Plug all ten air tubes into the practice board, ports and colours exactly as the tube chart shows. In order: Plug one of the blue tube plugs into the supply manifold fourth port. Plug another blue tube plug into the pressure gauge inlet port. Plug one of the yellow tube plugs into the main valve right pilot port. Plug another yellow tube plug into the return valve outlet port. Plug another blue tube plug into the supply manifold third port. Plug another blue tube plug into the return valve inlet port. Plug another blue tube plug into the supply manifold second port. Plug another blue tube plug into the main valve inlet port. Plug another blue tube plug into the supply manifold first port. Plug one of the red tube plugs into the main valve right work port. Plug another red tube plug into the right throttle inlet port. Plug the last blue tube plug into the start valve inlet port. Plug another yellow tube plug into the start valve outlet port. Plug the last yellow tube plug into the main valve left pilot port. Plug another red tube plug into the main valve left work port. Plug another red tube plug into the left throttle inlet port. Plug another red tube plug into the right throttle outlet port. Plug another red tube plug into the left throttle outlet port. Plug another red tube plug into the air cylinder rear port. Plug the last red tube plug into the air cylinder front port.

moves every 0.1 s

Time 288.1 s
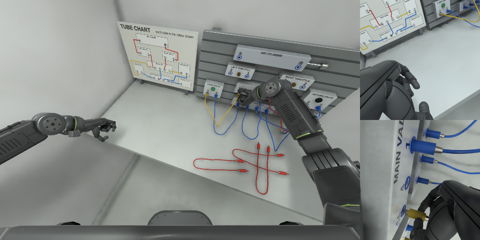C551 R575616385442526577520596483003t513527590i515548591m505538552r491536547l482535543e603591281 L430622327534593486460500408014t514479590i514441591m505463562r492466556l482467551e375565246 E500552

hold
Rt502508497i502492495
R501499499t502510496i502491494
Rt502511495i502489493
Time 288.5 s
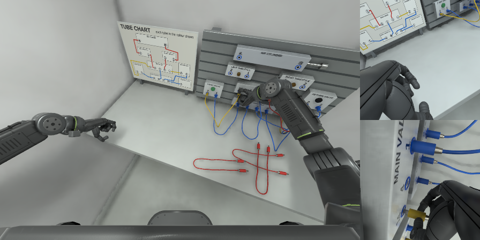C551 R575616385442526577520596483003t513528590i516548591m505538552r491536547l482535543e603590281 L430622327534593486460500408014t514479590i514441591m505463562r492466556l482467551e375565246 E500552

Rt503512494i502488493
Rt503513493i502487492
R501499501t503515492i502486491
R502499502t502510495i502490494
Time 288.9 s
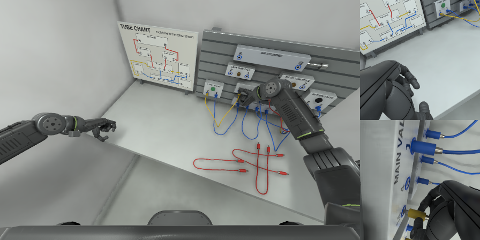C551 R575616385442526577520596483002t513528589i516548591m505538552r491536547l482535543e604590281 L430622327534593486460500408014t514479590i514441591m505463562r492466556l482467551e375565246 E500552

R502499504t502508496i501491495
R503498505t502511495i501489494
R503498506t504514493i503487492
R503498506t504516492i503485491
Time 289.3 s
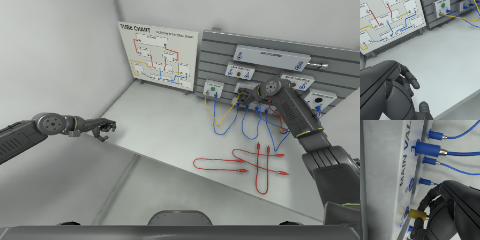C551 R576615387442526577520596483002t513528589i516548591m505538552r491536547l482535543e603590282 L430622327534593486460500408014t514479590i514441591m505463562r492466556l482467551e375565246 E500552

R503498507t504518491i503483489
R503498507t505519489i504482488
R503499507t505519489i504481487
hold
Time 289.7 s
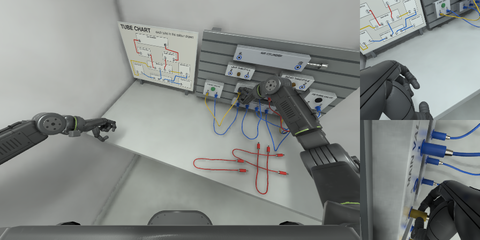C551 R576615388442526577520596483002t512529589i515548591m505538552r491536547l482535543e602589284 L430622327534593486460500408014t514479590i514441591m505463562r492466556l482467551e375565246 E500552

hold
hold
hold
R501499500t505517491i504482489
R500499498t504513494i503486492
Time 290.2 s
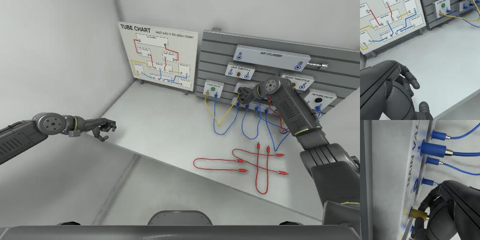C551 R576615388442526577520596483002t512529589i515548591m505538552r491536547l482535543e602589284 L430622327534593486460500408014t514479590i514441591m505463562r492466556l482467551e375565246 E500552

R500499497t504510496i502489494
Rt503508496i502491495
Rt503507497i501492496
Rt501506498i499493497
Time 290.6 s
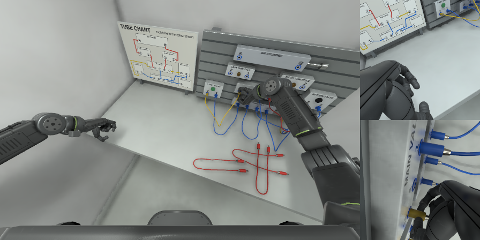C551 R576615387442526577520596483002t514528590i516548592m505538552r491536547l482535543e602590283 L430622327534593486460500408014t514479590i514441591m505463562r492466556l482467551e375565246 E500552

Rt501505498i500494497
hold
Rt501503499i501497499
Rt501500500i500499500
Rt500499500i500501500
Rt500498500
Rt500498499i500502499
Rt500497500i500502500
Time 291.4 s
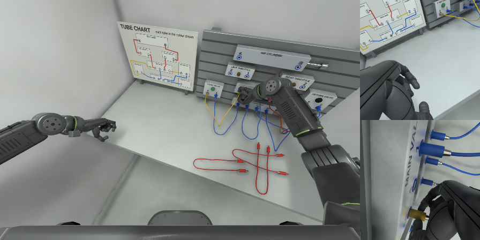C551 R576615387442526577520596483006t513526590i516551592m505538552r491536547l482535543e602589283 L430622327534593486460500408014t514479590i514441591m505463562r492466556l482467551e375565246 E500552

Rt500493500i499509499m500499504r500500502l500500502
Rt501495501i499507500m500498506r500499503l500499503
Rm500498506r500498506l500498505
Ri499501500m500499506
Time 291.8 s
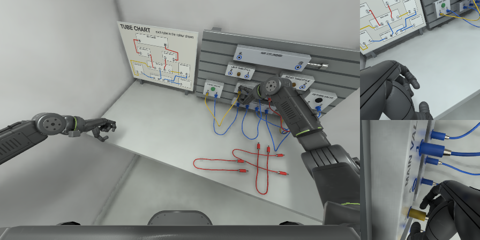C551 R576615387442526577520596483014t514520591i515558592m505536558r491534552l481533547e602589283 L430622327534593486460500408014t514479590i514441591m505463562r492466556l482467551e375565246 E500552

Rm500500504r500500503l500500503
Rr500500502l501500501
R501498494m500501502l501500501
R504496484r500500502l501500501
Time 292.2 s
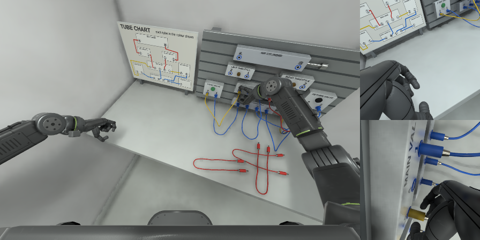C551 R576615386442526577520596483015t514520591i514558592m505537562r491534554l482533549e602589282 L430622327534593485460500408014t514479590i514441591m505463562r492466556l482467551e375565246 E500552

R507495475l500500501
R509493468l500500501
R509492458500499501500
R509489443499497504500
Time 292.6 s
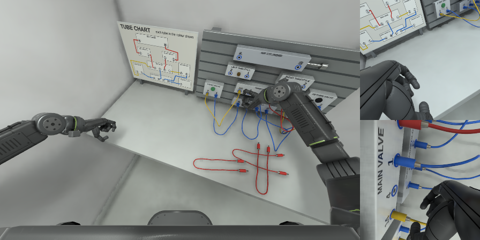C551 R579613376442525577520597483015t514520591i514558592m505537562r491534555l482533550e609590274 L430622327534593485460500408014t514479590i514441591m505463562r492466556l482467551e375565246 E500552

R506488430499495506500
R502486422498493508500
R497486421498492510500e539466435
R493485422497491511500e535455437
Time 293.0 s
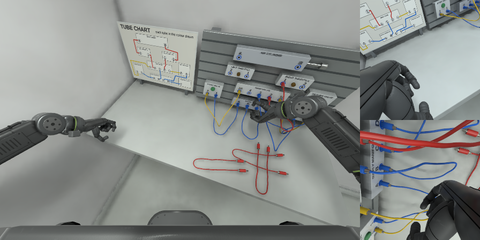C551 R580609352436521573513598483015t514520591i514558592m505537562r491534555l482533550e622584254 L430622327534593486460500408014t514479590i514441591m505463562r492466556l482467551e375565246 E500552

R491484426497491511500e527455441
R492483431497491510500e514475443
R495483436498491509500e500502444
R499487453e494513457
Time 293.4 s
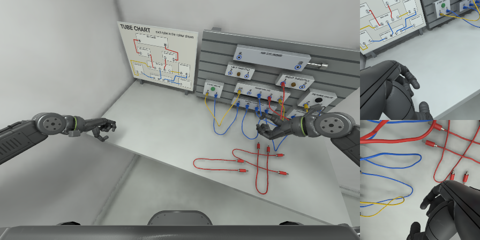C551 R577604330427516567504598480015t514520591i514558592m505537562r491534555l482533550e628575235 L430622327534593485460500408014t514479590i514441591m505463562r492466556l482467551e375565246 E500552

R502492472
hold
R501499496500499501500
R500499499
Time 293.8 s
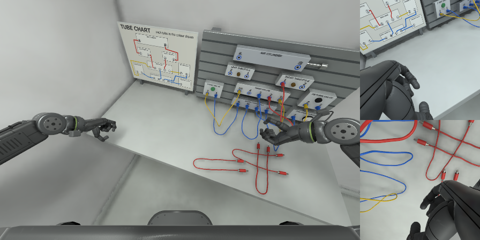C551 R578603326426515565502598480015t514520591i514558592m505537562r491534555l482533550e627578229 L430622327534593485460500408014t514479590i514441591m505463562r492466556l482467551e375566246 E500552

hold
B500497499
B499488495
B499475490
